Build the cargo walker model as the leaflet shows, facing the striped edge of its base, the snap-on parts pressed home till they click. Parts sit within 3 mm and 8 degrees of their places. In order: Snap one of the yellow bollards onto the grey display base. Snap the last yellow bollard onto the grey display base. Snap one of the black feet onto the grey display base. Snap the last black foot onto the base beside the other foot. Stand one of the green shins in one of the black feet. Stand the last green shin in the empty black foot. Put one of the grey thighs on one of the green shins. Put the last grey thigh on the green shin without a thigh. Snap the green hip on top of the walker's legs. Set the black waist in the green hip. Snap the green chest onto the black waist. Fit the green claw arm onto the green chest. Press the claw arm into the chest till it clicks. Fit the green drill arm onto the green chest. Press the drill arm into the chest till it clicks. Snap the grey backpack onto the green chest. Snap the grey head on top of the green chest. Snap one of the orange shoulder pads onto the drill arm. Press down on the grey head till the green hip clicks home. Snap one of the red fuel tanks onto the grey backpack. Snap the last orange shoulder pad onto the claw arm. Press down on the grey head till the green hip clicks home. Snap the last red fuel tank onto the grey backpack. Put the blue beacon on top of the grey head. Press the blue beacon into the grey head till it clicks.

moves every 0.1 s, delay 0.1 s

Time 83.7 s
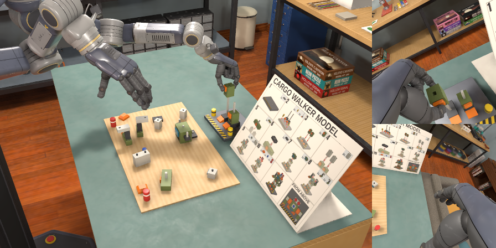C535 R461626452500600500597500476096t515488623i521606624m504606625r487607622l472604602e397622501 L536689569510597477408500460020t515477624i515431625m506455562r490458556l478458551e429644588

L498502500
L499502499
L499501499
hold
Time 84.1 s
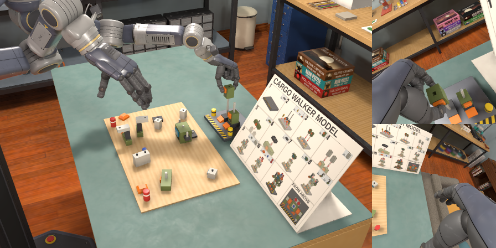C535 R461626452500600500597500476096t515488623i521606624m504606625r487607622l472604602e397622501 L536690569510597477408500460020t515477624i515431625m506455562r490458556l478458551e429644587

hold
L498502499
L498507499
L499515499
L499521499
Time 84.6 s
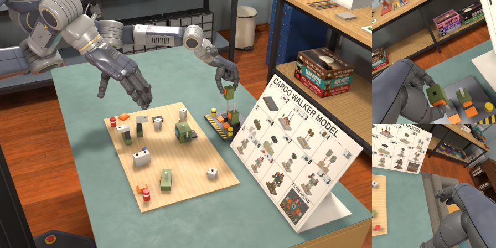C535 R461626452500600500597500476096t515488623i521606624m504606625r487607622l472604602e397622501 L536693569510597477408500460020t515477624i515431625m506455562r490458556l478458551e428646586

L498524499
L498526500e501506494
L498525500
L498522499
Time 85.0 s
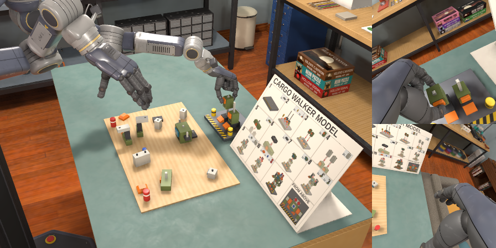C535 R461626452500600500597500476096t515488623i521606624m504606625r487607622l472604602e397622501 L536704569510597477408500460020t515477624i515431625m506455562r490458556l478458551e428649584

L498516499
L499508500
L499502499
hold
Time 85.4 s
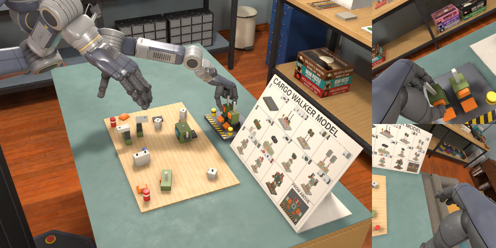C535 R461626452500600500597500476096t515488623i521606624m504606625r487607622l472604602e397622501 L536711569510597477408500460020t515477624i515431625m506455562r490458556l478458551e428651582

hold
Lt500489498i501511498r500499500
Lt500496499i501504499
Lt500501500i500499500r500501500
Lt500502500i500498500r500501500
Lt500503500i500497500
Lt500504500i500496500
Lt500506500i500493500m500501505r500500503l500502504
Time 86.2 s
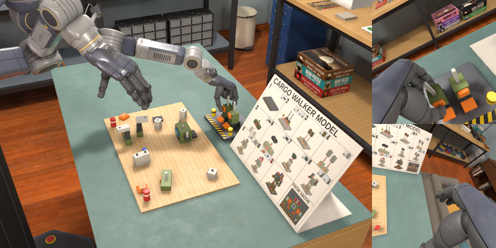C535 R461626452500600500597500476096t515488623i521606624m504606625r487607622l472604602e397622501 L536711569510597477408500460024t515480624i515427626m507455562r490458556l478458551e428651582

Lt500504500i500495500m500501506r500501503l500501503
Lm500500506r500501507l501502506
Lm500500506l500501502
Lm500501505l500500502
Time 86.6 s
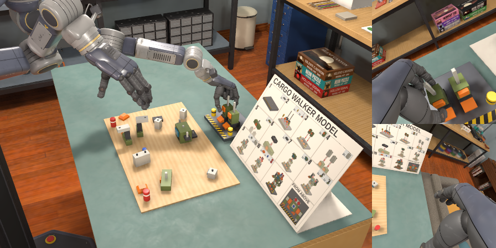C535 R461626452500600500597500476096t515488623i521606624m504606625r487607622l472604602e397622501 L536711569510597477408500460031t515485624i515422626m507455569r490460562l479460555e428651582

Lm500501504r500500502l500500502
L499496500r500500502
L498485500m500500501r500500502
L498473499m500500501l500500502
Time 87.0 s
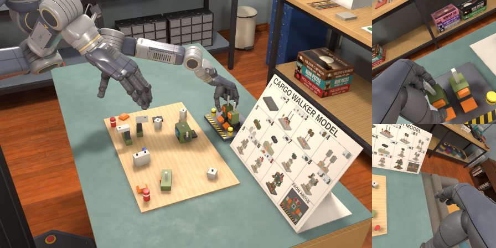C535 R461626452500600500597500476096t515488623i521606624m504606625r487607622l472604602e397622501 L536710569510597477408500460031t515485624i515422626m506456573r490460565l478460558e428650583

L499463499500499500500
L499457499501498500500e504484510
L498459498503495502500l501501501e508480508
L498465498506489504500
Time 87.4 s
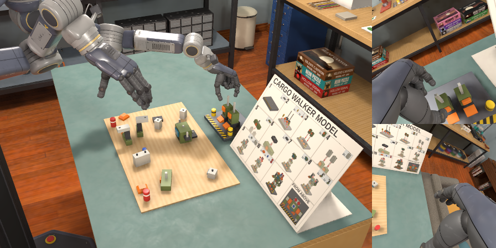C535 R461626452500600500597500476096t515488623i521606624m504606625r487607622l472604602e397622501 L536693569510597478409500458031t515485624i515422626m506456574r490460566l478460559e429644587

L499478497509482506500
L497491496511477509500
L488502494512474511500
L477508493512473512500
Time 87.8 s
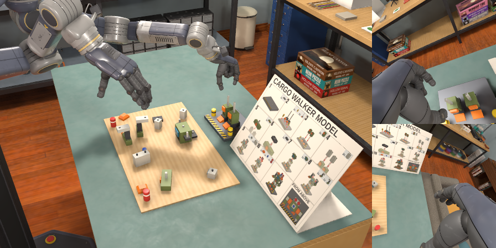C535 R461626452500600500597500476096t515488623i521606624m504606625r487607622l472604602e397622501 L535686569504600494426499433031t515485624i515422626m506456574r490460566l479461560e439637579

L463514492511475512500e512499479
L451519491508479511500e502508490
L445522491505486508500e489519503
L443523491503493504500e479525512
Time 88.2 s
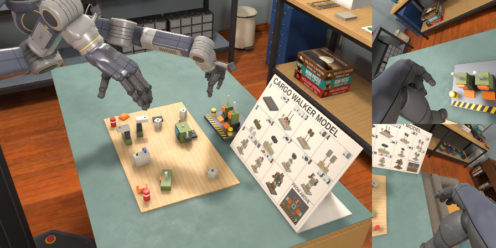C535 R461626452500600500597500476096t515488623i521606624m504606625r487607622l472604602e397622501 L517693566488599507453500412031t515485624i515422626m506456574r490460566l479461560e439641576

L442523491501497502500e472527516
L443523490e469527515
L443523489e467527513
L444523490e466526510
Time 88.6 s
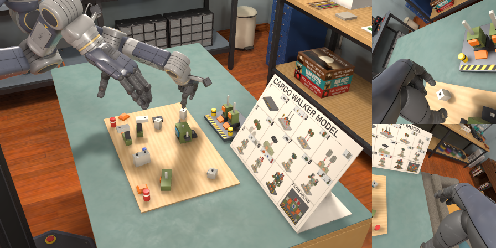C535 R461626452500600500597500476096t515488623i521606624m504606625r487607622l472604602e397622501 L492702562486599508457501410031t515485624i515422626m506456574r490460566l479461560e425653584

L450521491e469522507
L458517492e474516504
L472510494
L486505497
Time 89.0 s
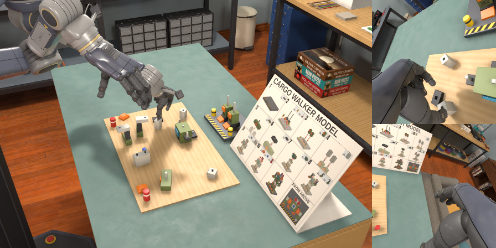C535 R461626452500600500597500476096t515488623i521606624m504606625r487607622l472604602e397622501 L472711559485599508457501410031t515485624i515422626m506456574r490460566l479461560e413661586

L494502498
hold
hold
hold
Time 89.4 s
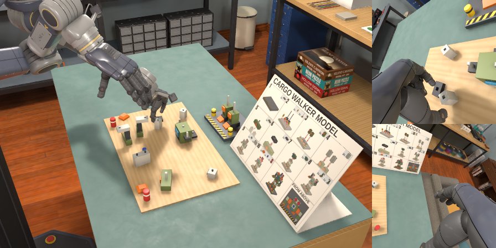C535 R461626452500600500597500476096t515488623i521606624m504606625r487607622l472604602e397622501 L470712558485599508457500410031t515485624i515422626m506456574r490460566l479461560e412661586

L499503500t500496500i500505500
L499507500t500495500
L499514500500499500500t500495500i500506500
L499518499t500496500
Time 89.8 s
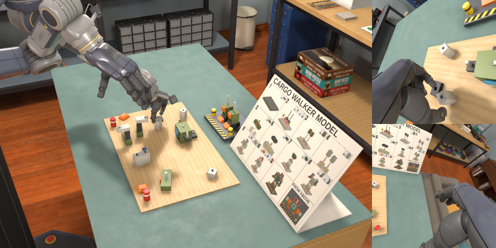C535 R461626452500600500597500476096t515488623i521606624m504606625r487607622l472604602e397622501 L470715559484598507457500410024t515481624i515427626m507456574r490460566l479461560e411662585

L499515499t500496499i500505499l500500499
L498509499t500498500i500501500
hold
hold
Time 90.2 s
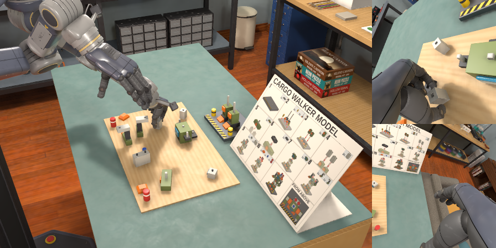C535 R461626452500600500597500476096t515488623i521606624m504606625r487607622l472604602e397622501 L470720558484598507458500409020t515478624i515429625m507456574r490460566l479461559e410664584

L499499500
hold
Lt500496500i500505500
Li500506500
Lt500496500i500506500
Lt500496500i500506500
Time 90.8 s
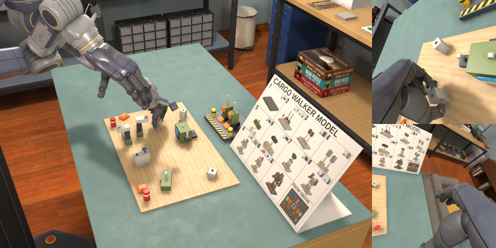C535 R461626452500600500597500476096t515488623i521606624m504606625r487607622l472604602e397622501 L470720559484599507458500409015t515475624i515433626m507456574r490460566l479461559e410664584

L499499499t500496500i501506500
Lt500496500i501506500
Lt500499500i500503499
Lt500494499i500507498m500500499r500500499
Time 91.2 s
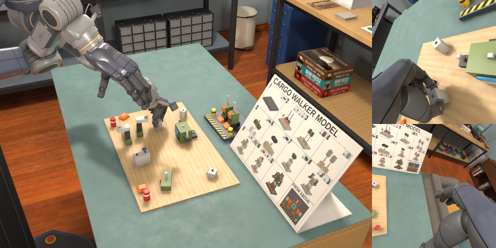C535 R461626452500600500597500476096t515488623i521606624m504606625r487607622l472604602e397622501 L470720559484599507458500409010t515472625i516438626m507456574r490460566l479461559e410664584

Lt501489497i502512496m500500497r500500497l500499498
Lt501485495i502514495l501500497
L499498499m500500497r500500497l501499497
L499494499t501485496i502515495m500500497r500500497l501499498
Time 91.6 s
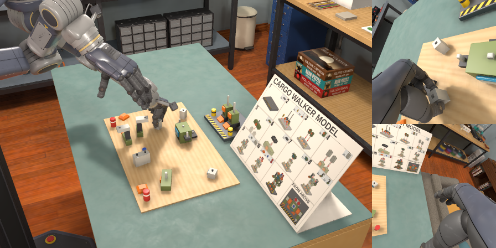C535 R461626452500600500597500476096t515488623i521606624m504606625r487607622l472604602e397622501 L470720559484599507458500409008t515471624i515439625m507456572r490460563l479461557e410664584

L500487500m500500497l500500498
L505478501500502500500m500500497r500500497l500500498e509490505
L513471502500505500500e515485507
L528471504500509500500m500500497r500500497l500499498e520482505
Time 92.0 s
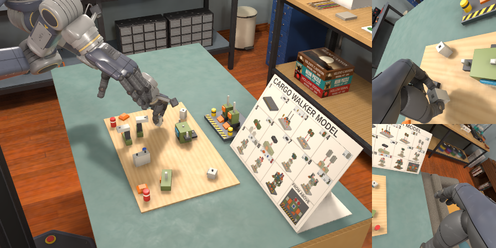C535 R461626452500600500597500476096t515488623i521606624m504606625r487607622l472604602e397622501 L473713559485599508455500411008t515471624i515439625m507456568r491460560l479460554e414660586

L541476505500513500500e524479503
L548479507500515500500e525476502
L551480508500516500500m500500497r499499498l500499498e524476501
L553479508500517500500e523476498
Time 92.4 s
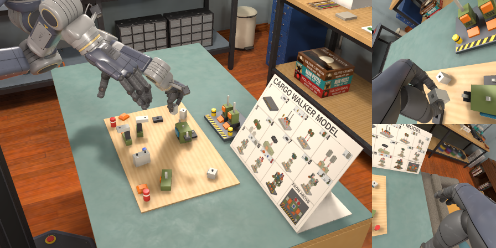C535 R461626452500600500597500476096t515488623i521606624m504606625r487607622l472604602e397622501 L492703562486598511438500421008t515471624i515439625m507456566r491460558l479459553e424650587

L553479508500517499500e522476496
L553479508500517499500m500499499r500498499e521476494
L552479508500517499500e521478491
L550480508500517499500e521479488
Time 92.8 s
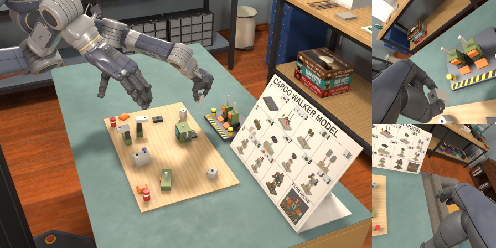C535 R461626452500600500597500476096t515488623i521606624m504606625r487607622l472604602e397622501 L516694566488598514420499440009t515471624i515439625m507455563r490458556l478459551e435639584

L547482507500515499500e519481485
L535488505499511498500e515487486
L521495503500507498500
L509502502500504499500
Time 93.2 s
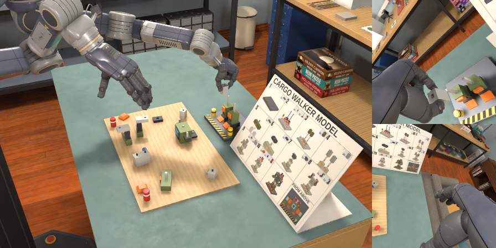C535 R461626452500600500597500476096t515488623i521606624m504606625r487607622l472604602e397622501 L535688568492598515410499457009t515471624i515439625m507455563r490457556l478459551e441633579

L502506501
L499505500
hold
hold
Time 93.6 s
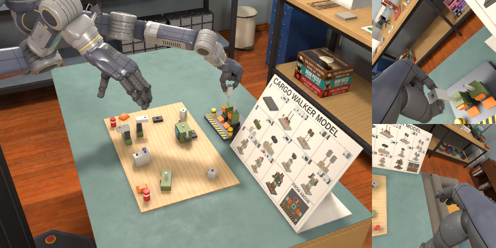C535 R461626452500600500597500476096t515488623i521606624m504606625r487607622l472604602e397622501 L537690569493599515409499459009t515471624i515439625m507455563r490457556l478459551e442633578

hold
L498501500
L498502501501499499500
L498503500
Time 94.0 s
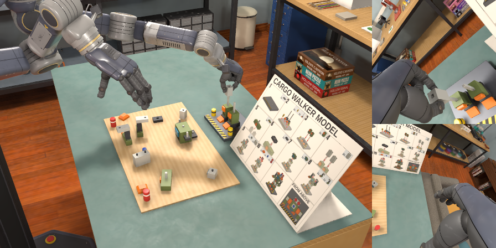C535 R461626452500600500597500476096t515488623i521606624m504606625r487607622l472604602e397622501 L537690569493598516409500459009t515471624i515439625m507455563r490457556l478459551e441634578

L499502499
L499502499
L498502499
L498502499
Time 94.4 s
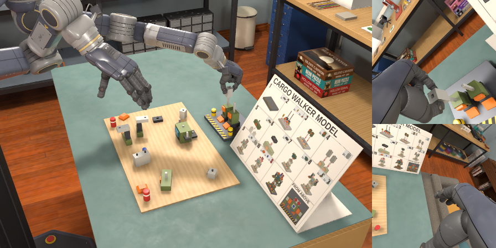C535 R461626452500600500597500476096t515488623i521606624m504606625r487607622l472604602e397622501 L537692569493598516409501458009t515471624i515439625m507455563r490457556l478459551e441635577

L499501500
hold
hold
hold
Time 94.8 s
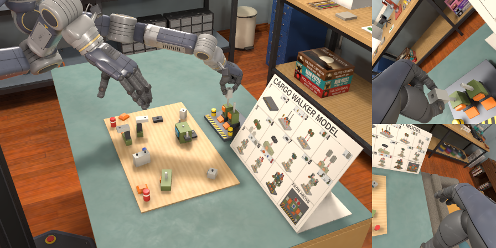C535 R461626452500600500597500476096t515488623i521606624m504606625r487607622l472604602e397622501 L537693569493598516409501458009t515471624i515439625m507455563r490457556l478459551e441635577

L498502499
L498507499
L498516499
L498522499t502484495i502514495
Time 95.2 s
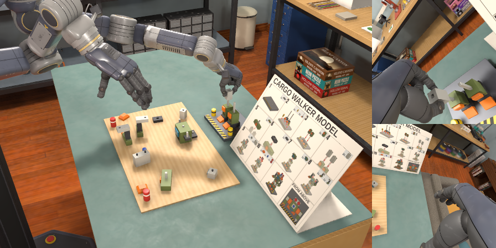C535 R461626452500600500597500476096t515488623i521606624m504606625r487607622l472604602e397622501 L537697569493598516409500458009t515471624i515439625m507455563r490457556l478459551e441637576

L499517500500500500500
L499509499
L498503499
hold
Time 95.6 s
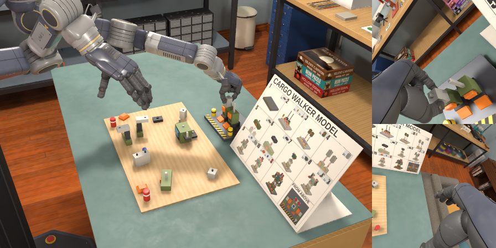C535 R461626452500600500597500476096t515488623i521606624m504606625r487607622l472604602e397622501 L537702569493598516409500458009t516471624i515439625m507455563r490457556l478459551e441639574

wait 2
Lt501493498i501508498
Lt500500501i500501500
Lt500501500i500498500
Lt500502500i500497500
Lt500503499i500496499
Lt500508500i500491500m500500502r500501502l500501501
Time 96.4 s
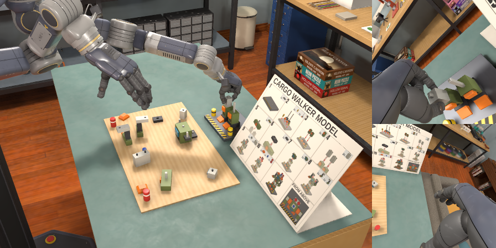C535 R461626452500600500597500476096t515488623i521606624m504606625r487607622l472604602e397622501 L537702569493598516409500458012t515473624i515436626m507455563r490457556l478459551e441639574

Lt500507500i500491500m500500504r500503503l501503503
Lt500504500i500494500m500502507r500502506l500502505
Lm499502508r500501504
Lm499501507r500500503l500500502
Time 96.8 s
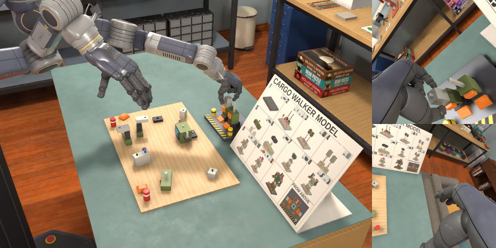C535 R461626452500600500597500476096t515488623i521606624m504606625r487607622l472604602e397622501 L537702569493598516409500458022t515479624i515428625m507456568r490460560l478461555e441639574

Lr500500502l501500502
Lr500500502
L499493499r500500502
L498483499r500500502l500500502
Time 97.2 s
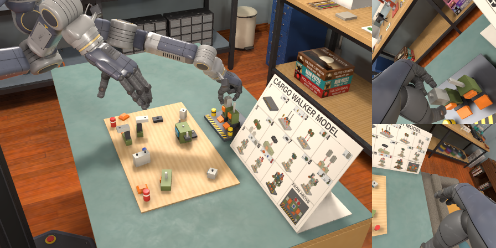C535 R461626452500600500597500476096t515488623i521606624m504606625r487607622l472604602e397622501 L537702569493598516409500458023t515480624i515427625m506457574r490460563l479461557e441638574

L495477500500499500500r500500502
L491476500499497500500r500500502l500500502e499491510
L482486502498492499500e493497514
L469503504497486498500e485509516
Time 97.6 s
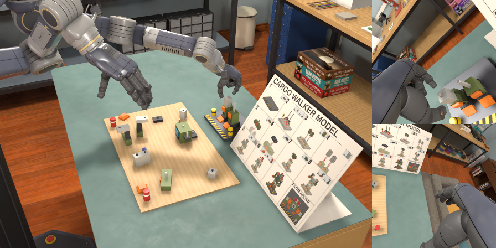C535 R461626452500600500597500476096t515488623i521606624m504606625r487607622l472604602e397622501 L534693570493599515411500455023t515480624i515427625m506457574r490460565l479461559e439636580

L458516506496481498500e478519517
L452522507496478497500e474524516
L449524507496476497500e471526513
L448524507496476496500e469528509
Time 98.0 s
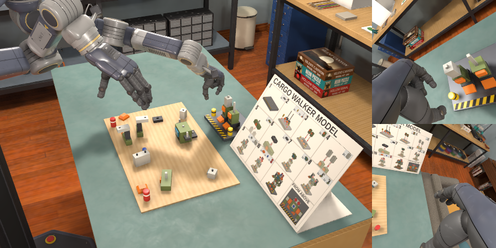C535 R461626452500600500597500476096t515488623i521606624m504606625r487607622l472604602e397622501 L516701572495600507428501430023t515480624i515427625m506457574r490460566l479461560e427646588

L452523506496478496500e470526506
L458520505497481497500
L469514503498486498500
L483508501499492499500
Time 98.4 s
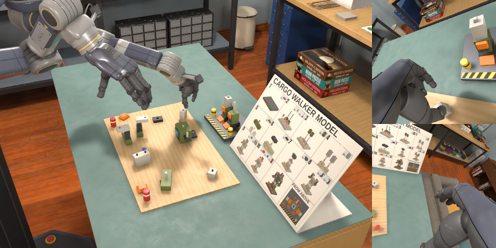C535 R461626452500600500597500476096t515488623i521606624m504606625r487607622l472604602e397622501 L496710575500600500454500411023t515480624i515427625m506457574r490460566l479461560e414656590

L492503500
hold
hold
hold
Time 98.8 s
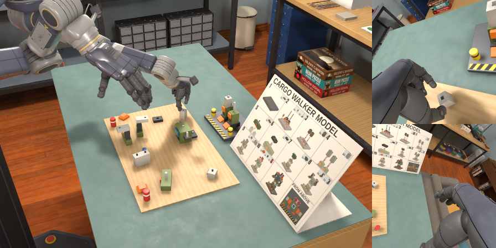C535 R461626452500600500597500476096t515488623i521606624m504606625r487607622l472604602e397622501 L494712575500600500457500409023t515480624i515427625m506457574r490460566l479461560e413657590

L499502500t500498500i500502500
L499507500500499500500t500493499i500507499m500500499r500500499l500500499
L499514499t500498500i500502500m500500501r499500500l501500500
L499518499t500493499i500507499m500500499r500500499l500500499
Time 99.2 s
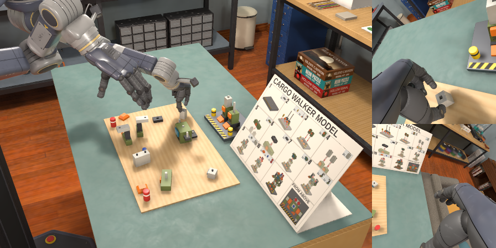C535 R461626452500600500597500476096t515488623i521606624m504606625r487607622l472604602e397622501 L494715575500600500458500409016t515475624i516431625m506457573r490460565l479461559e413659588

L499515499t500503501i500497501m500500501r500500501l500500501
L498509500e502500499
hold
hold
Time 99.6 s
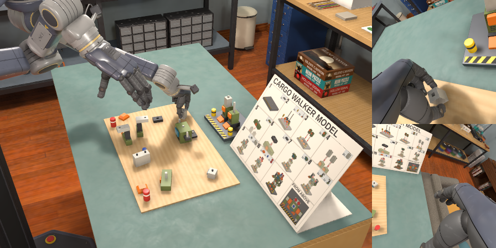C535 R461626452500600500597500476096t515488623i521606624m504606625r487607622l472604602e397622501 L494720575500600500458500409020t515478625i516429626m506457574r490460566l478461560e413659588

L499499499
hold
Lt500495500i500505500
Lt500494500i500506500
Lt500494500i500506500
Lt500495500i500507500
